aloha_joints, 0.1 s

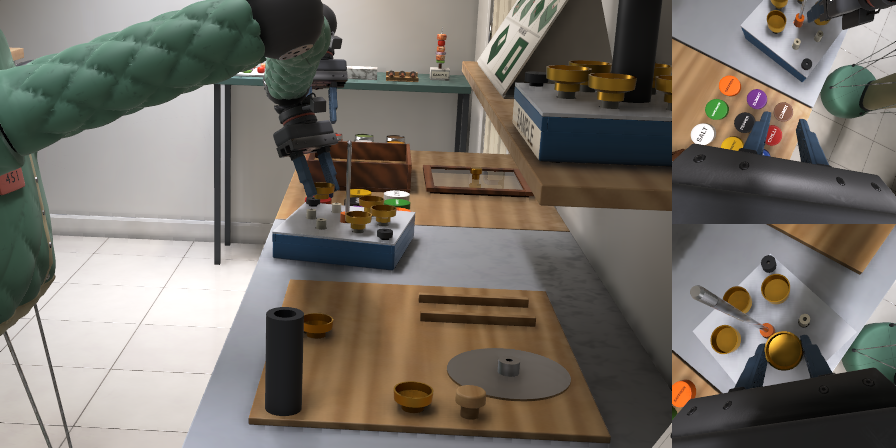R joints 113 -14 -104 92 -85 95 -36, 593 333 113, 36 -34 -87, -68 -73 1, 46. L joints 123 95 -107 110 117 -91 -56, 571 600 197, 12 -47 -88, -97 -25 1, 37. Torso joints 529. Base. Camera 712 -1442 547, -5 96 -27, 100 6 3
[2.154, 1.652, -1.863, 1.917, 2.048, -1.586, -0.971, 0.33, 1.972, -0.241, -1.824, 1.604, -1.489, 1.651, -0.623, 0.42, 0.529, 0.000, 0.000, 0.000]

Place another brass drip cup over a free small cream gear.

[2.154, 1.652, -1.863, 1.918, 2.048, -1.586, -0.970, 0.33, 1.942, -0.310, -1.826, 1.466, -1.490, 1.649, -0.670, 0.32, 0.530, 0.000, 0.000, 0.000]
